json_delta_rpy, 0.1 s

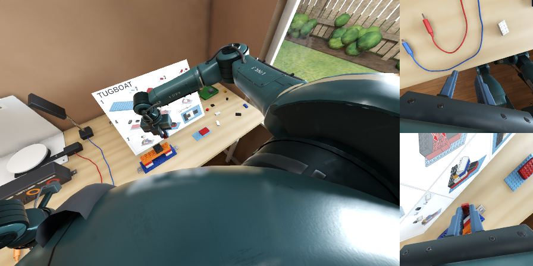R 470 -133 850, 3 -15 -99, -53 -84 11, 15. L 298 218 869, -1 -1 -100, -52 -85 1, 38. Base. Head -37 54. Camera 88 -45 1348, 47 -36 -80, -61 -79 0

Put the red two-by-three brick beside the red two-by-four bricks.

{"right": {"position": {"x": -3.8, "y": -18.2, "z": -1.0}, "rotation": {"roll": -0.8, "pitch": -0.1, "yaw": -7.2}, "grip": 0.00}}
